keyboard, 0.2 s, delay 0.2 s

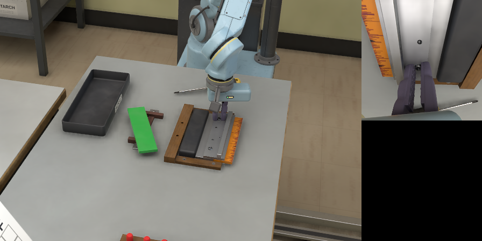R 117 873 1274, 0 100 0, -100 0 -5, 9. Camera 903, 1 57 82, 100 -3 0

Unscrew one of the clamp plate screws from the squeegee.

> d1 s1 q24 x1
